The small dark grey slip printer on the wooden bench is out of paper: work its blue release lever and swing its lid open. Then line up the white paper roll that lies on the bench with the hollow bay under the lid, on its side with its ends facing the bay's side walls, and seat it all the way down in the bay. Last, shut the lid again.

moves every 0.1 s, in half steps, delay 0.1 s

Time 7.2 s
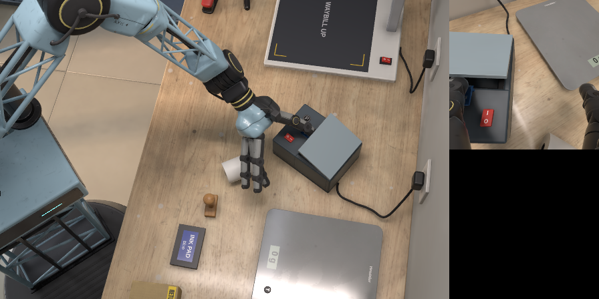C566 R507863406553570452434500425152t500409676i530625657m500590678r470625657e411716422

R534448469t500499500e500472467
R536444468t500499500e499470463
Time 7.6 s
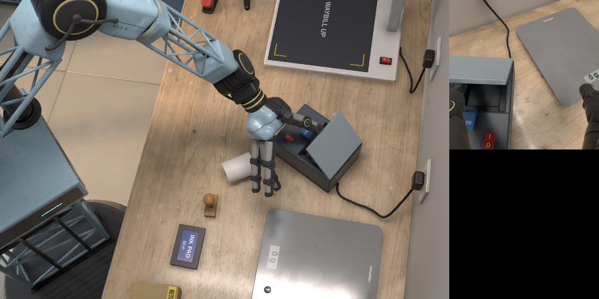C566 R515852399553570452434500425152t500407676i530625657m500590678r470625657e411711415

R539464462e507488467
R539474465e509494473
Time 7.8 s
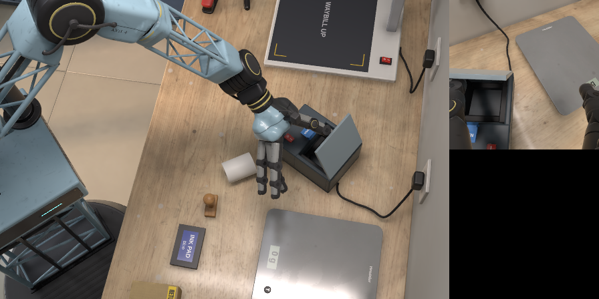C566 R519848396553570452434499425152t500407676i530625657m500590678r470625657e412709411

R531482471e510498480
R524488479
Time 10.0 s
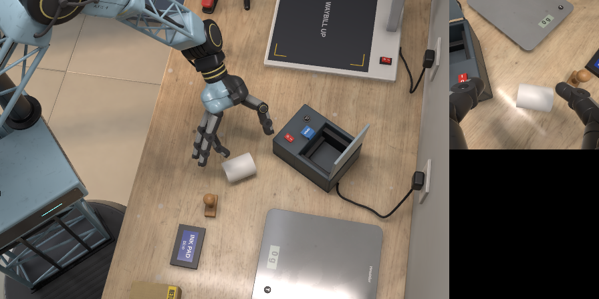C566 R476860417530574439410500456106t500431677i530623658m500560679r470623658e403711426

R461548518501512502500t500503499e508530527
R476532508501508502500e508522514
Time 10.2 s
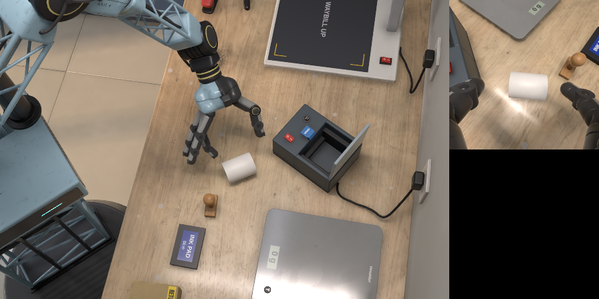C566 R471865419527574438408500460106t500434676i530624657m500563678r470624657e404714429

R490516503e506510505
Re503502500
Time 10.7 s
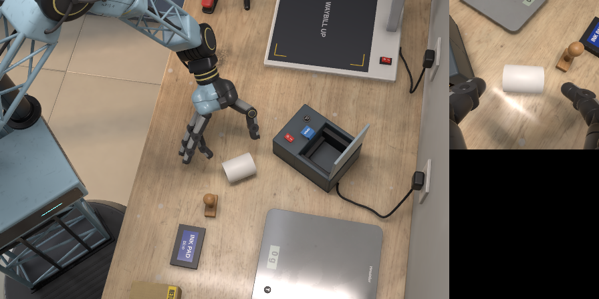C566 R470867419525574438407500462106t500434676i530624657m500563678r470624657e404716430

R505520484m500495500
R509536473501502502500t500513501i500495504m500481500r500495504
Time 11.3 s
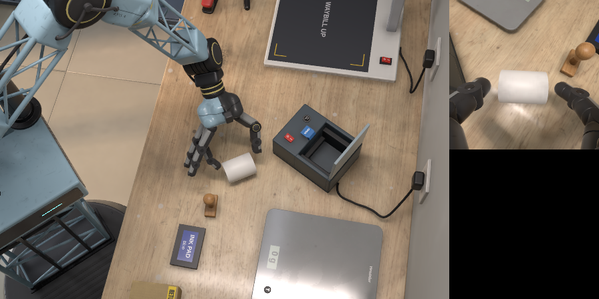C566 R472877412524575438407500464087t500442676i530623658m500552678r470623658e410722430

R505520486500500500500e506516505
R501512492e504510505
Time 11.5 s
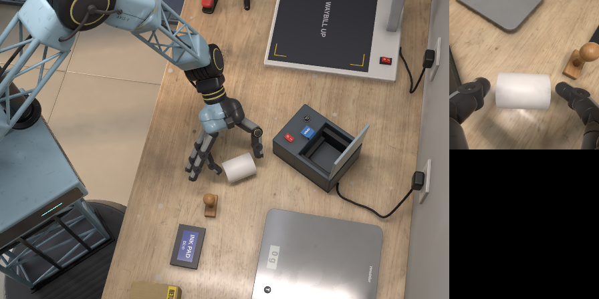C566 R473879411524575438407500464096t500439676i530625657m500558679r470625657e411724431

hold
hold
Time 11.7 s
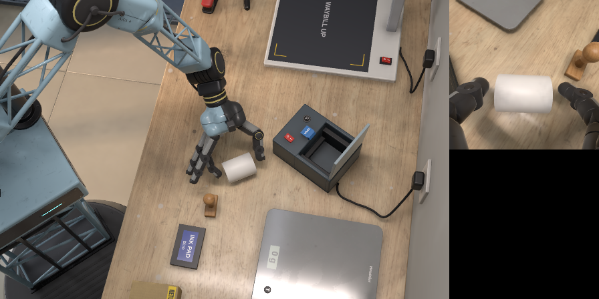C566 R473880410524575438407500464098t500438676i530625657m500559679r470625657e411725431

hold
R500500500t500503500m500499500
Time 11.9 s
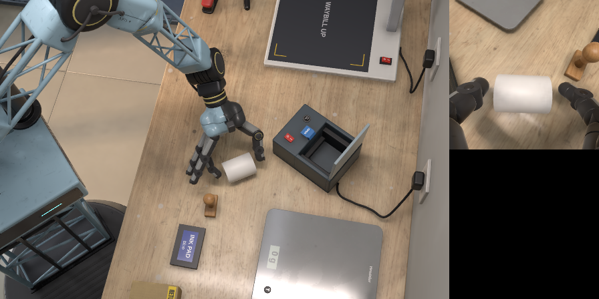C566 R473880410524575438407500464097t500439676i530625657m500559678r470625657e411725431

Rt500507500m500496500
Rt500510500m500492500
Rt500510500m500490500
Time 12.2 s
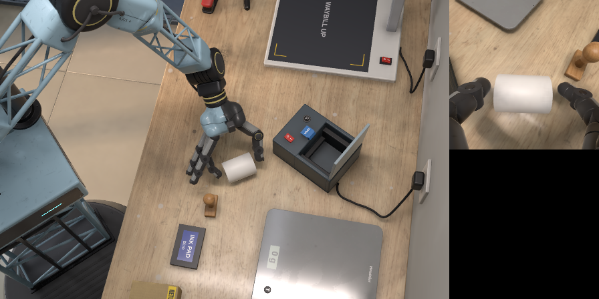C566 R473880410524575438407500464085t500445676i530625657m500554678r470625657e411725431

Rm500489500
Rt500503500m500496500
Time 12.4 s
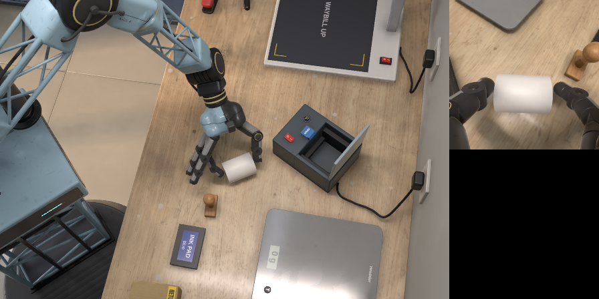C566 R473880410524575438407500464078t500448676i530625657m500550678r470625657e411725431

Rt500499500
Rt500506499i500498502m500490499r500498502
Rt500513498i500494505m500479496r500494505
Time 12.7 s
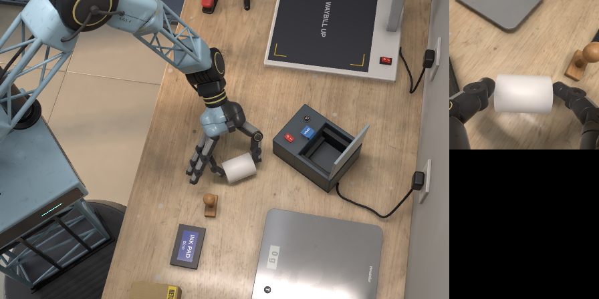C566 R473880410524575438407500464077t500448676i530625657m500549678r470625657e411725431

Rt500518497i500492507m500472494r500492507
Ri500492506r500492506
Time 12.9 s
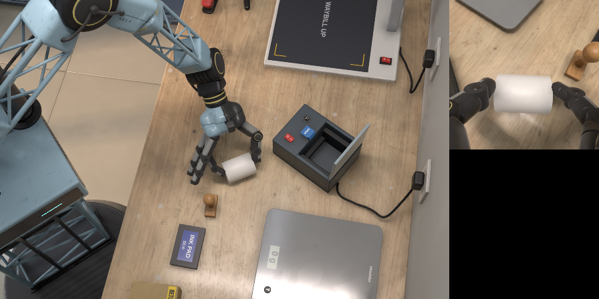C566 R473880410524575438407500464074t500450676i530620661m500547678r470620661e411725431

Rt500520497i500492506m500471494r500492506
Ri500492506r500492506
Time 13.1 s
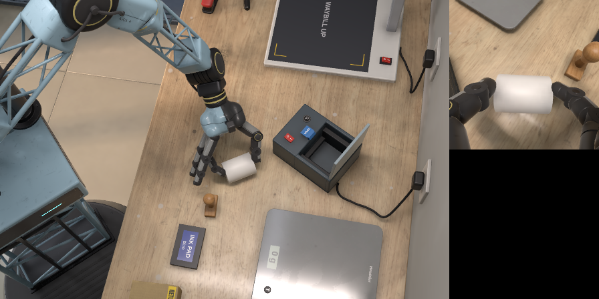C566 R473880410524575438407500464074t500450676i530614666m500547678r470614666e411725431

Ri500492505r500492505
Ri500492505r500492505
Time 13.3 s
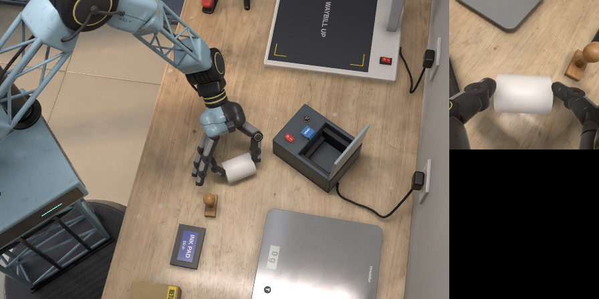C566 R473880410524575438407500464074t500450676i530610669m500547678r470610669e411725431

R500496500i500493504r500494504
R503484500500498500500t500519497i500493504r500493504
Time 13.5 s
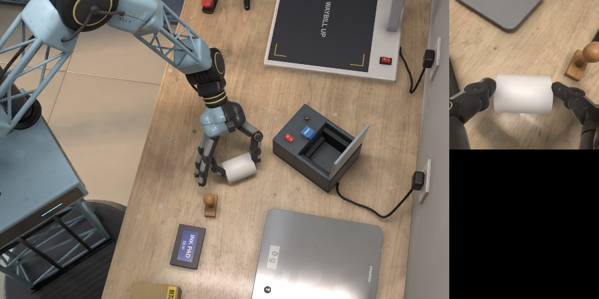C566 R473880410524575438407500464074t500450676i530605671m500547678r470606671e411725431

R506468501500496500500
R513442500500490500500i500495503r500497501
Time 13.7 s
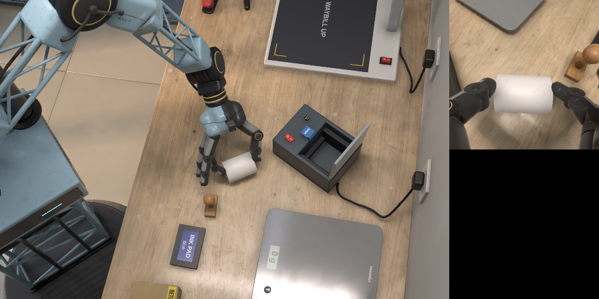C566 R474878410525575438407500462074t500450676i530601674m500547678r470601674e410722430

R522420503499486498500i500496502r500498501e469444479
R536410505497482500500m500472494r500497501e467442477
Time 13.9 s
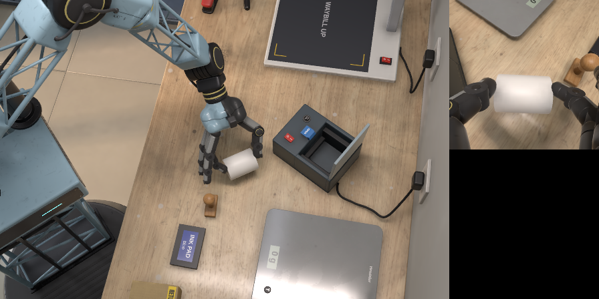C566 R477867411529574440410500456074t500450676i530598675m500547678r470600674e407716427

R548412506496480498500
R569422508496478498500i500499500r500497501
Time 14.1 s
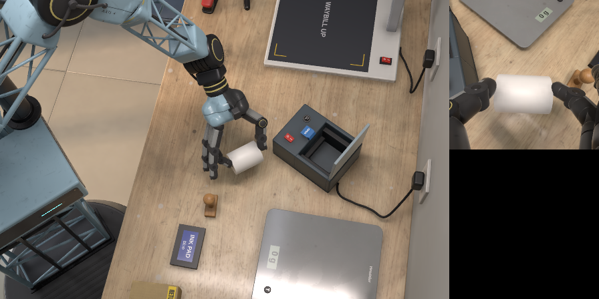C566 R481860411533574441413500451074t500450676i530597676m500547678r470598675e405711425

R584436508496476498500i500499500r500497501
R599454510498478497500
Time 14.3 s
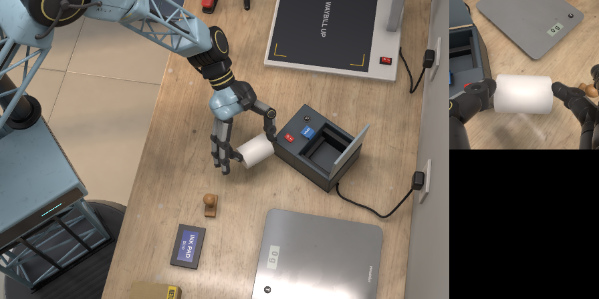C566 R490853412538573443417499444074t500450676i530597676m500547678r470596676e404708422

R605470513498478497500i500498501e521514489
R611484513498478497500e528526494
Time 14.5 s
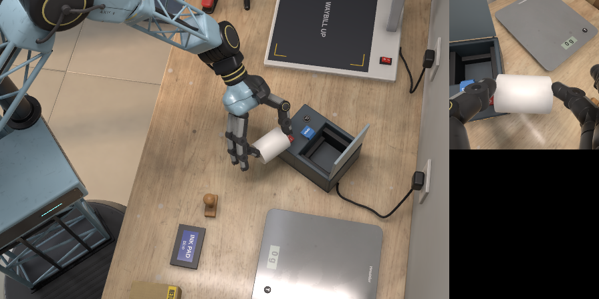C566 R501850414543572445422499438074t500450676i530596676m500547678r470595676e407710420

R611492513498480497500e535534493
R607496511499480496500e537536492
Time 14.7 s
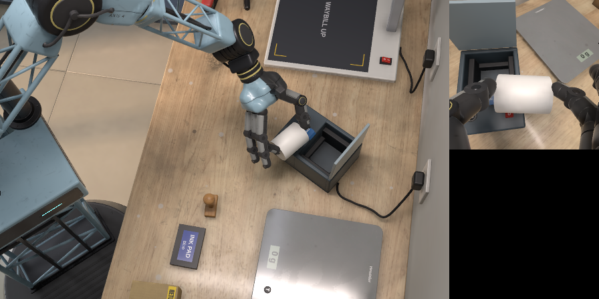C566 R512849415547571448426499432074t500450676i530595676m500547678r470595676e411713419

R597496511499482496500e534534492
R573496510500486497500e525526493
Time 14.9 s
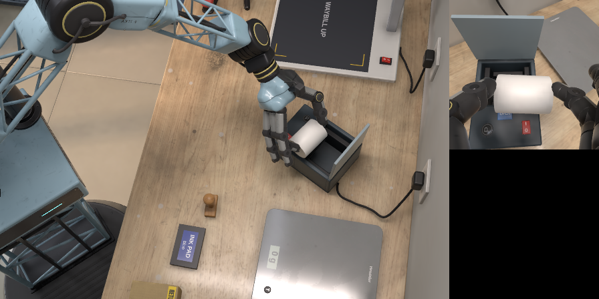C566 R523849416551570450431499428074t500450676i530595677m500547678r470595676e414717418

R546496505500490497500
R520498503
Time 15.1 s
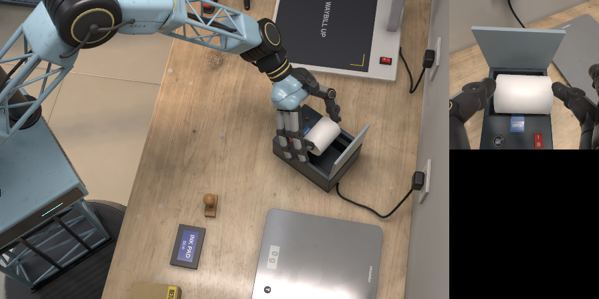C566 R529848417553570452433499426074t500450676i530595677m500547678r470595676e416719417

R504500502
hold
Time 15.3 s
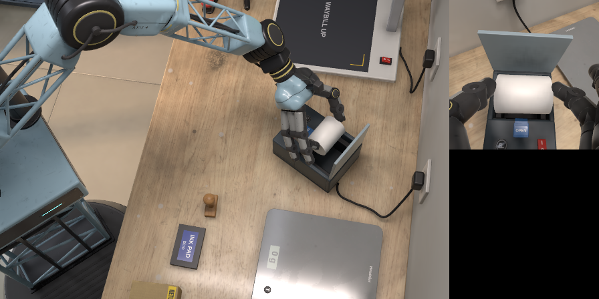C566 R529848417553570453434500425074t500450676i530595677m500547678r470595676e417719417

hold
R502512496
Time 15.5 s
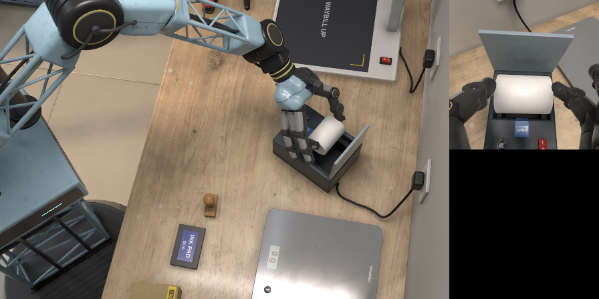C566 R529849417554570453434500425074t500450676i530595677m500547678r470595676e417719417

R505526494
R507544492
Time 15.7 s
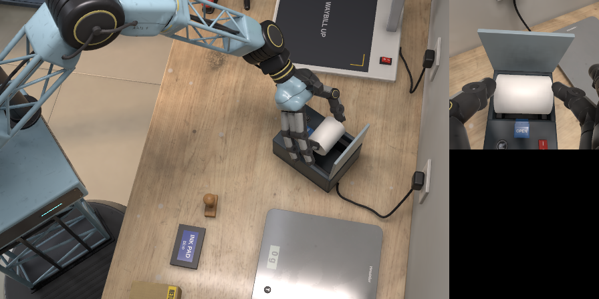C566 R530851417554570453434500425074t500450676i530595677m500547678r470595676e418721418

R508554491499498498500
R505556494
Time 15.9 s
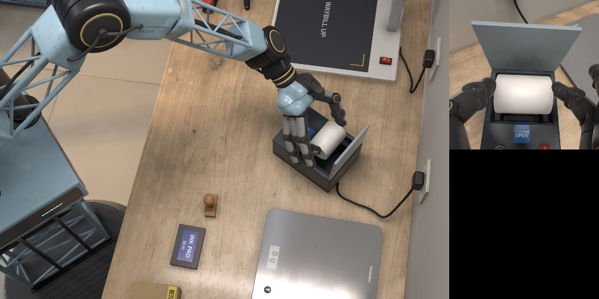C566 R531857416554570453434500425074t500450676i530595677m500547678r470595676e420725419

R500550497
R500538500e508528517
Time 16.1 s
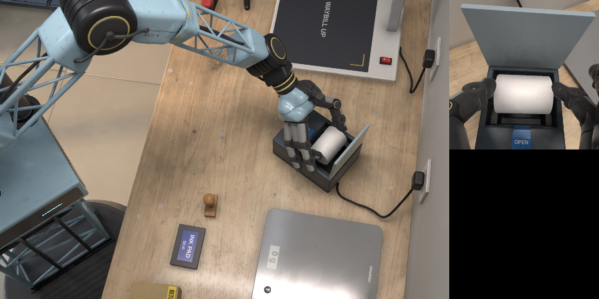C566 R532862415554569453434500425074t500450676i530595677m500547678r470595676e421729420

R498530501
R498522501
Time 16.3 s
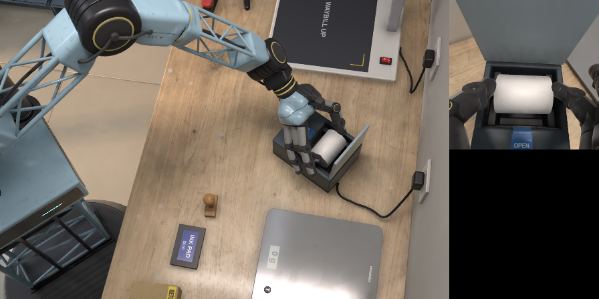C566 R532866416554569453434500425074t500450676i530595677m500547678r470595676e422731422

R497518500
R499510498
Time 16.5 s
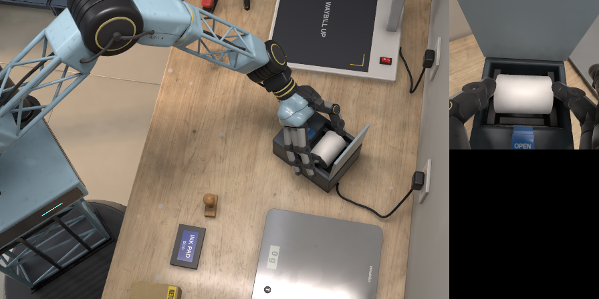C566 R531868415554569453434500425074t500450676i530595677m500547678r470595676e423733422

hold
hold
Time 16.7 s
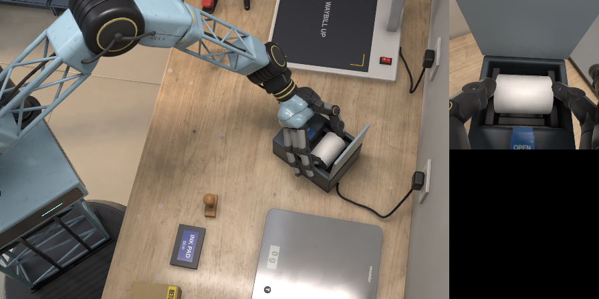C566 R531869416554569453434500424074t500450676i530595677m500547678r470595676e423733422

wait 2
Rt500510499m500485498
R500496500t500501500m500499500
R500494500t500499500m500501500
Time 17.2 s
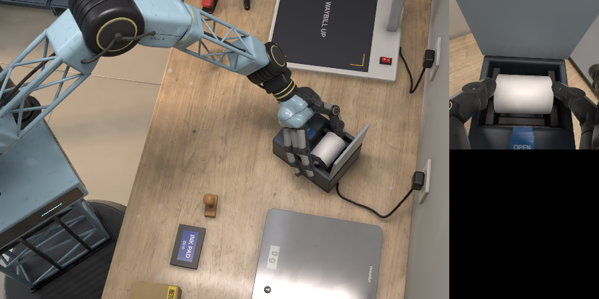C566 R531869416554569453434500424074t500450676i530595677m500548678r470595676e423733422

R500494500
R499492498t500499500
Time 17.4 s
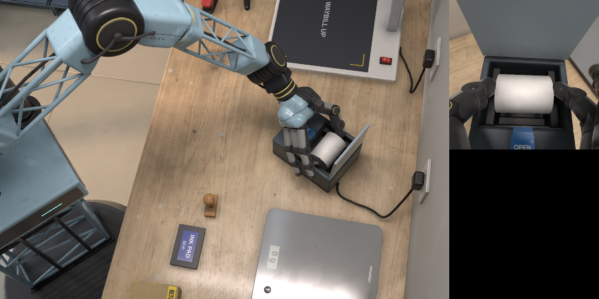C566 R531868416554569453434500424077t500449676i530595677m500550678r470595676e423733422

R499490498t500499500m500501500
R499486498t500489501i500515492m500507500r500514493
